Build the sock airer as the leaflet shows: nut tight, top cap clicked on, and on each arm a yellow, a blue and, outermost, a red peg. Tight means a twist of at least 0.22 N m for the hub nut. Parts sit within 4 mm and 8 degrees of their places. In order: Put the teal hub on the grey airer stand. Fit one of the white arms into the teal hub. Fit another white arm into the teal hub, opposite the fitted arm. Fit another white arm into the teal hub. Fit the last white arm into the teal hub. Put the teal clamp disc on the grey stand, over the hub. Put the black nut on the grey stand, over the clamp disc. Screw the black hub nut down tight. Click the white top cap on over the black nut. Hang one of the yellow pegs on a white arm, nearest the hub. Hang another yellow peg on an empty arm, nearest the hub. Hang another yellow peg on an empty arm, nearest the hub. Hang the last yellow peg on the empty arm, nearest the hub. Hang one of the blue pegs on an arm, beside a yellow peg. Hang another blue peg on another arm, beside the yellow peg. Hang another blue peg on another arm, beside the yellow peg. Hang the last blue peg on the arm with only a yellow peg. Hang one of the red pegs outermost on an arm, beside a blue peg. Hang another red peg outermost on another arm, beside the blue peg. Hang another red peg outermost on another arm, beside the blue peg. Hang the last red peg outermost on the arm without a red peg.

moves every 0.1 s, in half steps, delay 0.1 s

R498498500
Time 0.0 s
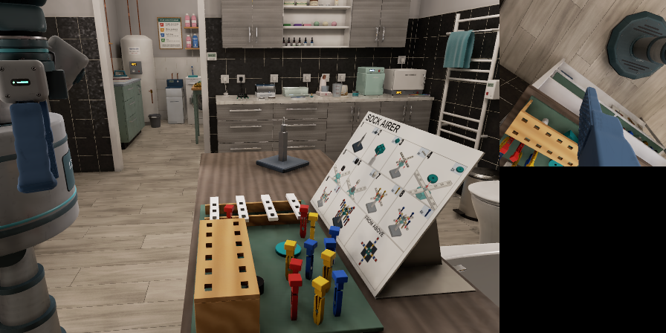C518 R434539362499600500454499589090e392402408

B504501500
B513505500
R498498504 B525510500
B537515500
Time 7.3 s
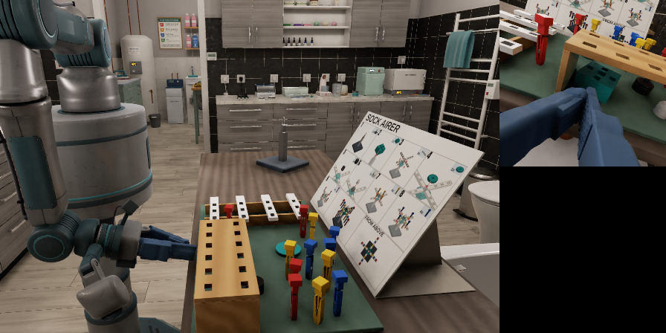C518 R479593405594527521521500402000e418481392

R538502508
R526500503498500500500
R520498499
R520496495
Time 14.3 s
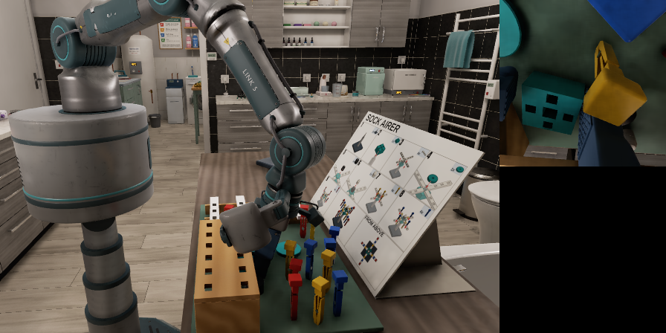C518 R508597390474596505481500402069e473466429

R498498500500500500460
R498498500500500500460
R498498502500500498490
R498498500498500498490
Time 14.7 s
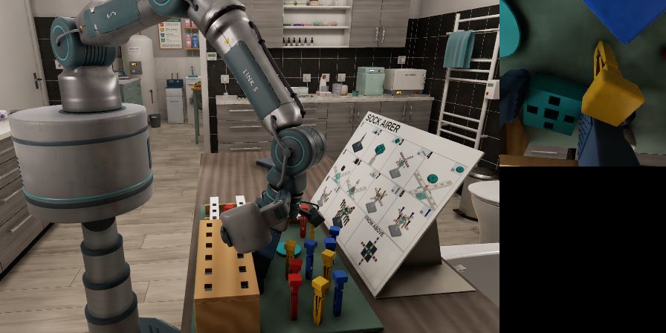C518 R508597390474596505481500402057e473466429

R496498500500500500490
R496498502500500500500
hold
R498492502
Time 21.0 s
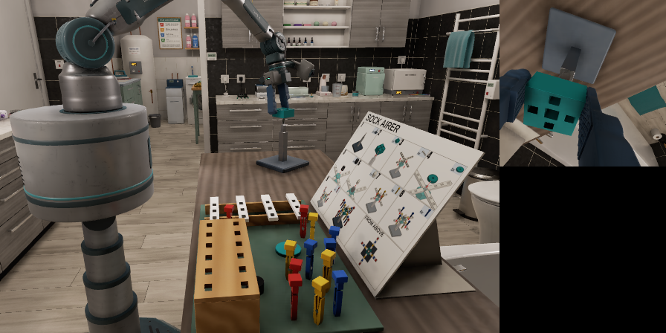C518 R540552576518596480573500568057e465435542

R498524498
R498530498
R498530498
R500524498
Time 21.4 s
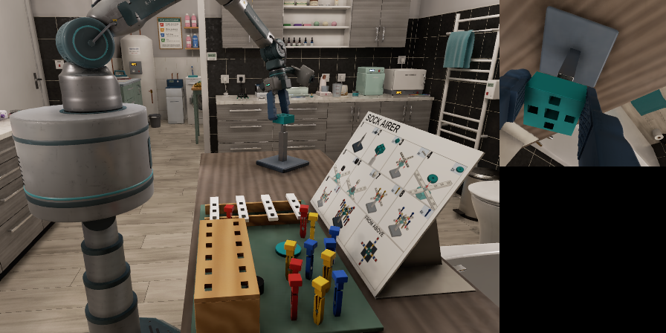C518 R540558576518596480573500568057e466439543

R498526498
R498532496
R498528496
R498520496
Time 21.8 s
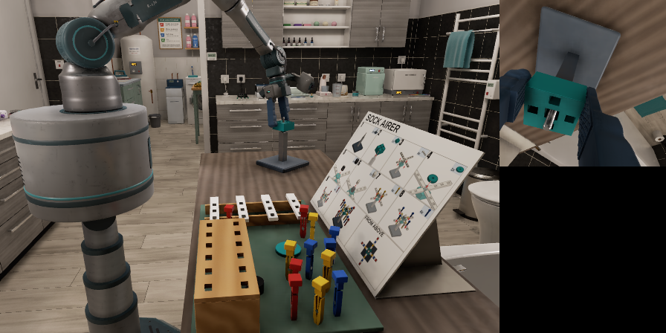C518 R540565576518596480573500568057e468442545

hold
hold
R498502498500500500514
R498502498500500500508
hold
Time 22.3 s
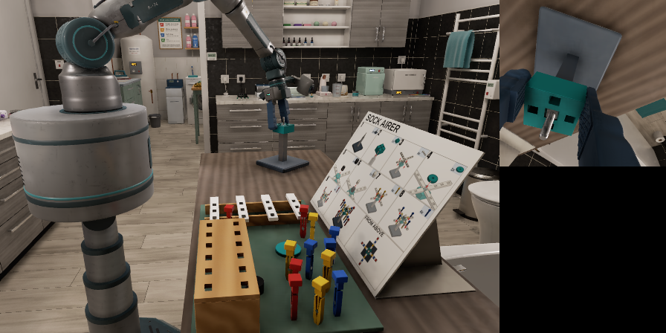C518 R540566576518596480573501568057e468443545

hold
hold
R498496496
hold
hold
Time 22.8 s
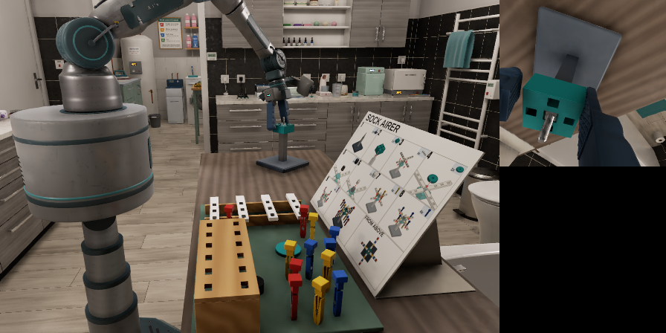C518 R540566576518596480573500568065e468443545

R498494496
R498478498
R500458498
R498436500
R498426496500498500500
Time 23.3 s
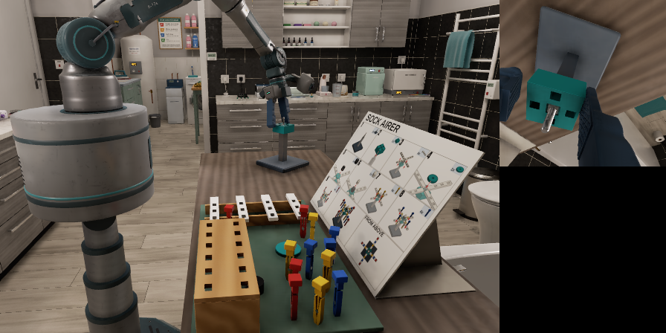C518 R540561576518596480573500568065e466439544

R497432482500490502500
R496448458498478506500
R495468428497460512500
R492480406495446514500
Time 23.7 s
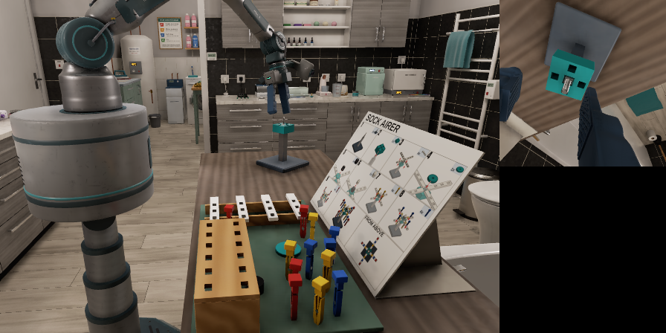C518 R539549571518597481565503576065e464430537

R491492392495440516500
R491500390495438516468
R491508390495438516500
R491514390495438514500
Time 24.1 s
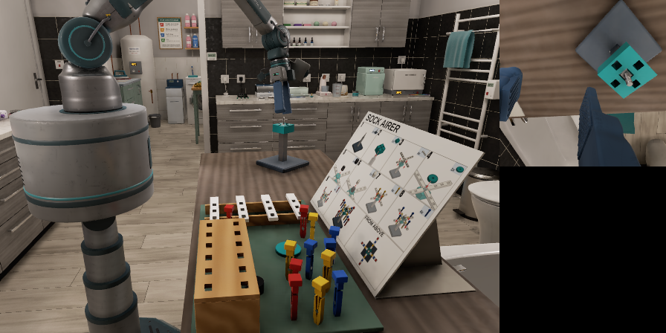C518 R538548549515598485526511596062e464422524

R489518390497436514500
R489524390497436514500
R489530390497436512500
R489536392497436512500
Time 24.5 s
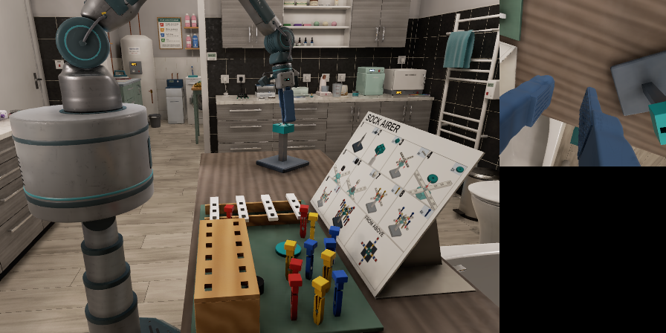C518 R536553527511599489479513597033e467420512

R489542392499436512500
R491546390498436510500
R489550390498436510500
R489550392498436510500
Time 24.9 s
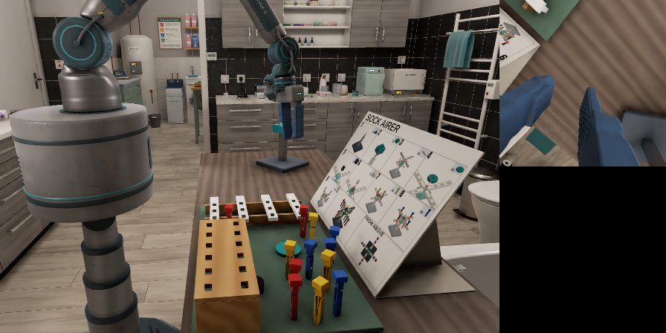C518 R535563504507599493437510577033e473423499

R489550392500436508500
R489548392500434508500
R489550392500434508500
R489550394500436506500
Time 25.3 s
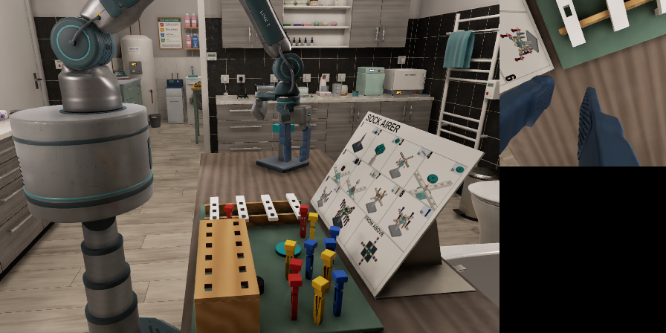C518 R533574481503600496408504539033e478431484

R489546398502440504500
R490540408502444504500
R491532430500456504500
R494522454500470502500
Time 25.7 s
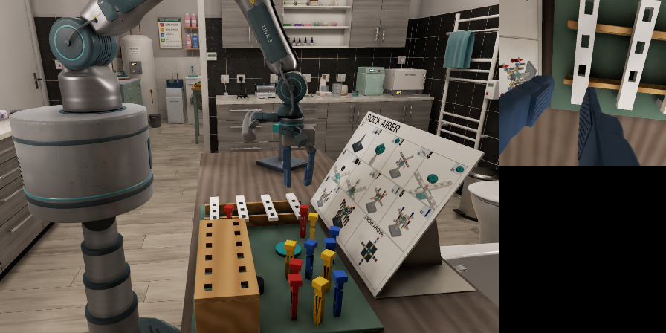C518 R532584461500600500400500498033e482439471

R497508478
R498500492498496500500
hold
hold
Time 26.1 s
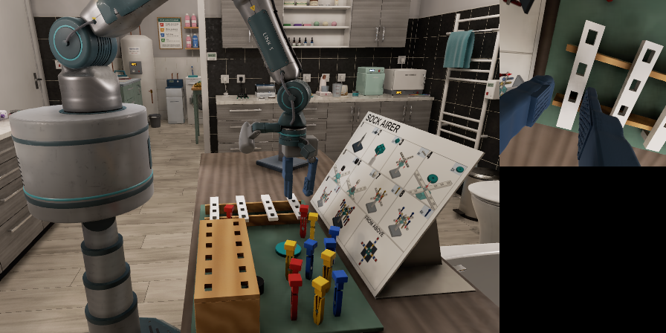C518 R531586456499600500401499489033e482440469

hold
hold
R496496502
R496496504
hold
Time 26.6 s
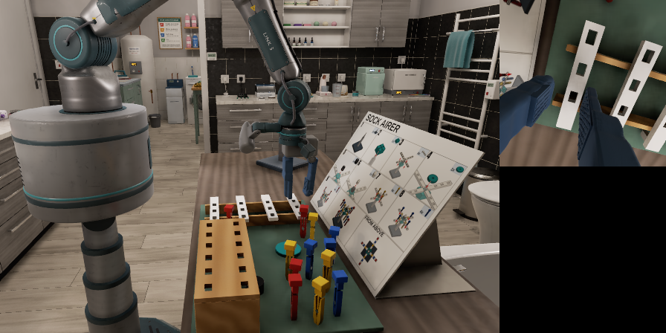C518 R531586457499600500401499489033e482440469

hold
R498496500
hold
R498506500
R496522500
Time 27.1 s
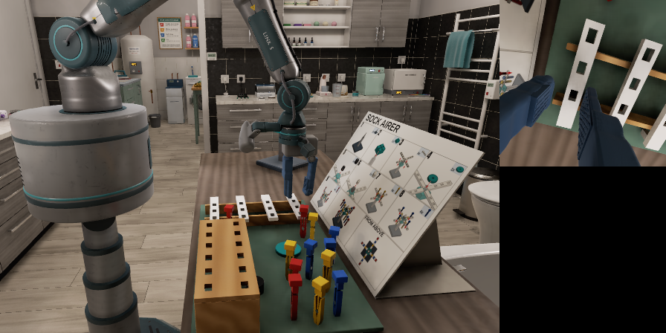C518 R531586457499600500401499489033e482441469

R496534498
R496536498
R496528500
R496516502498500498500
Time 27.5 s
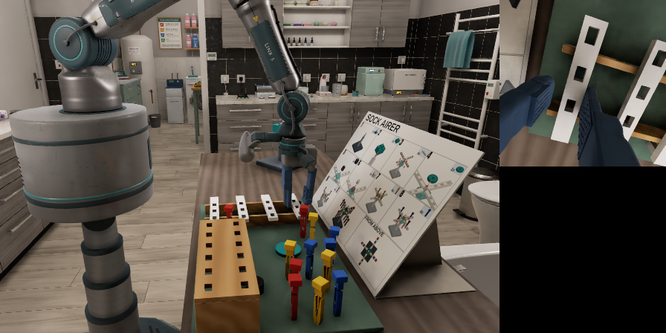C518 R531594457499600500401499489033e485446468

R498506502
hold
hold
R498496500500500500467
hold
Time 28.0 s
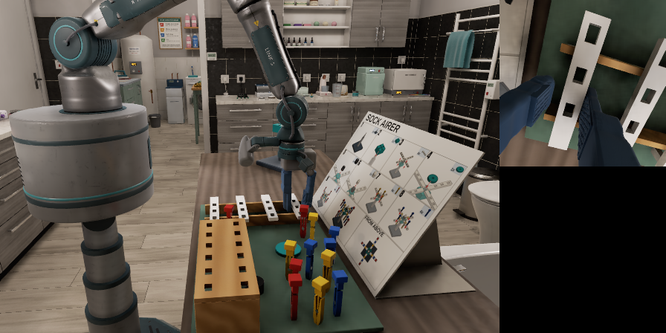C518 R531595457500600499401500489033e485447469

hold
hold
hold
hold
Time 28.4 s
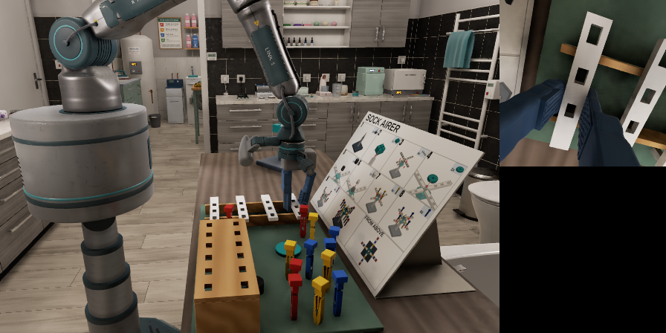C518 R531595457500600499401500489021e485447469

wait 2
R498494500
R498482500
R496466500
R496456502
R496456502
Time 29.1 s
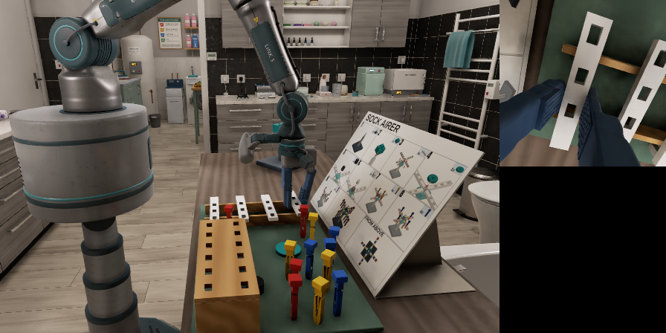C518 R531590457500600499401500489021e483443469

R498470502
R498488500
hold
hold
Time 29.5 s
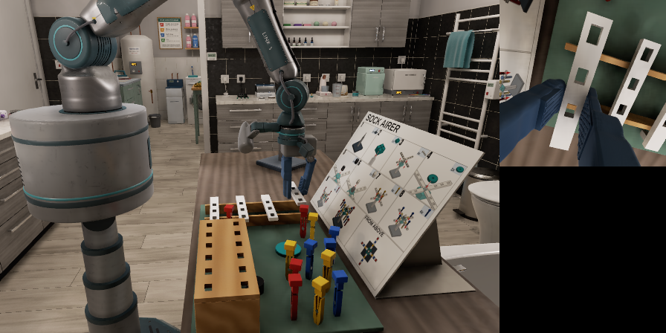C518 R531586457500600499401499489021e482440469

R497488518500506500500
R494478540500510500500
R491464570500516500500
R488456591500522500500
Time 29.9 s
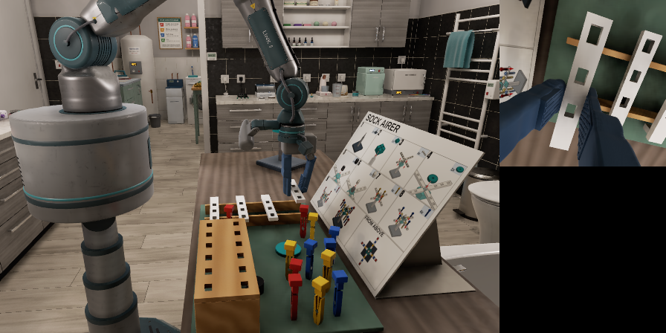C518 R530584462499600499400499494021e481436475

R487448605500526500500
R487448609502528500500
R487446611502528500500
R487446611502528500500
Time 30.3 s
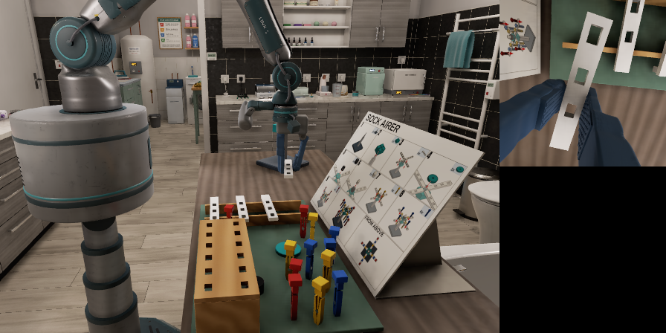C518 R528574483500600498401500513021e476427489

R485448611502528502500
R485450611502528502500
R487454615502530500500
R487458617502530500500
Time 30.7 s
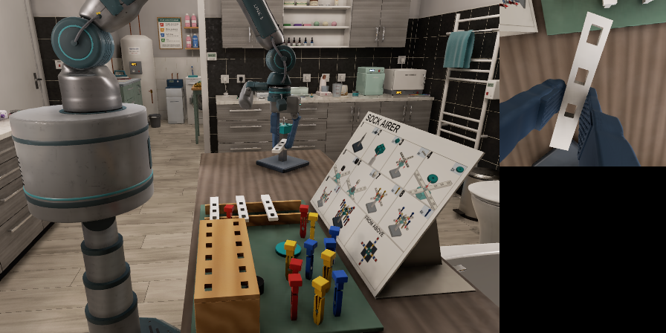C518 R526563506499600498406500534021e470421502

R487466619502530500500
R489470619502530500500
R487476621502532500500
R487480619502532500500
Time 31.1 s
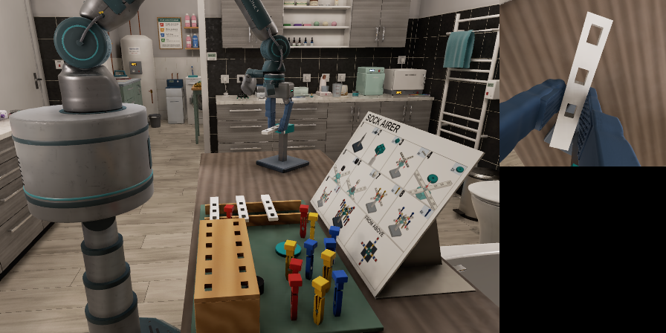C518 R524557531499600498416500554021e465419515

R487488615502530500500
R489492603502526500500
R492496578502520500500
R494496552502514500500
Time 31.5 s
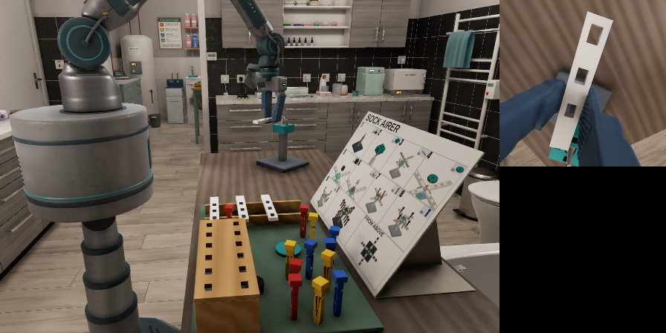C518 R521555553499600498429500570021e463421525

R497498524502508500500
hold
hold
hold
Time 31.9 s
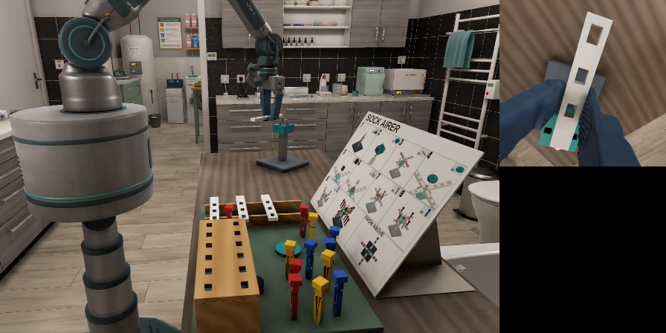C518 R521555558499600499433500574021e463422527

R498498500
hold
hold
hold
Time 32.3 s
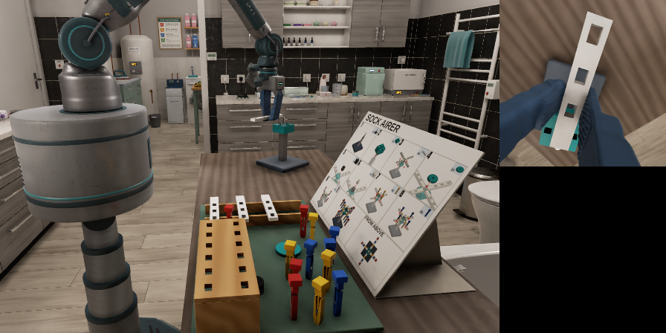C518 R521555558499600499432500574021e463422527

R498498498
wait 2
R500506500
R500516500
R500526500
R498530500
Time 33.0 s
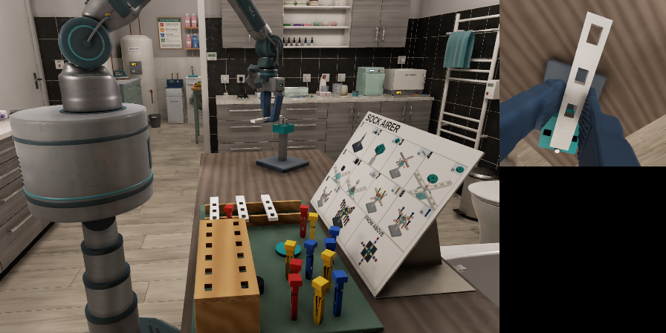C518 R521557559499600499432500574021e464424528

R498528498
R498522498
hold
R498502500
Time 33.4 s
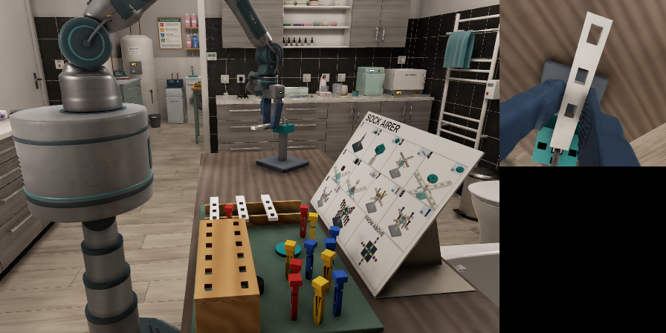C518 R521563558499600499432500574021e466427529

hold
hold
R498500500500500502514
R498500500500500502508
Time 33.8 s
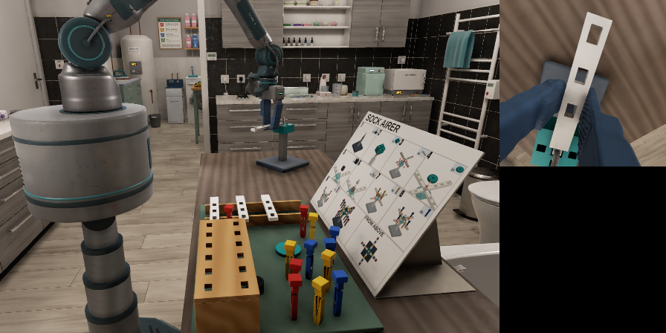C518 R521563559499600499433500574021e466427529

hold
hold
R498496498
hold
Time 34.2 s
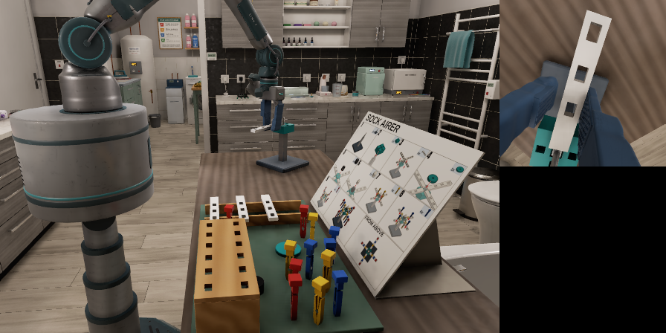C518 R521564559498600499433499574029e466427529

R498486498
R496470500
R496452500
R496442496500502500500
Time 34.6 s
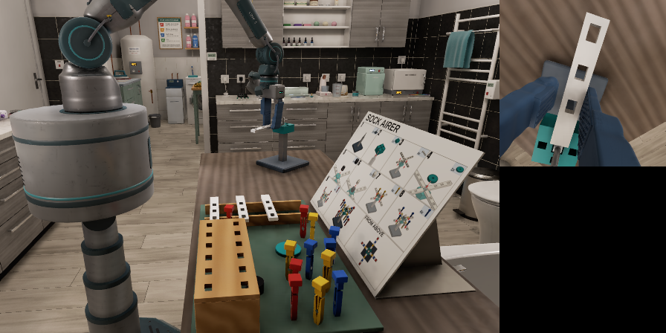C518 R521560559498600499433499574029e464424528

R497450478500514500500
R498474450500530500500
R498500422500546500500
R498520402498558500500
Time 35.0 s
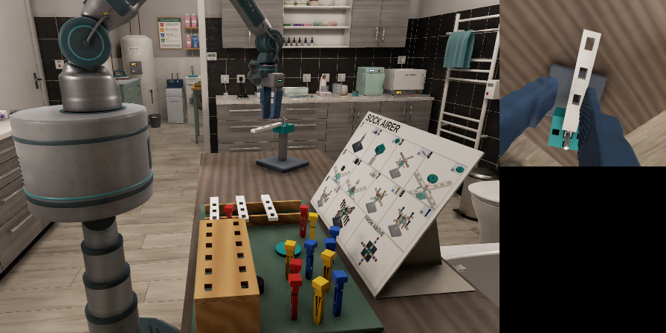C518 R521552552499600500444500583029e462419522

R497532392498564498505
R497538388498566498500
R495538388498568498500
R495538388498568500500
